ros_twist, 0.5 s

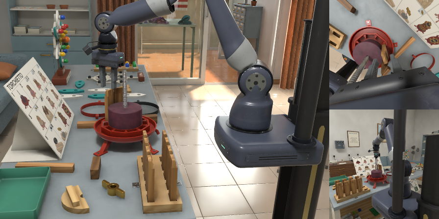R 556 -138 215, 0 0 -100, 82 -57 1, 36. Base. Camera 516 1128 587, -12 -93 -35, -99 12 2

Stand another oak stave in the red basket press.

twist: {linear: {x: -0.023, y: 0.203, z: 0.013}, angular: {x: 0.00, y: 0.00, z: 0.35}}
gripper: {position: 0.036}
cmd_vel: {linear: {x: 0.000, y: 0.000}, angular: {z: 0.000}}
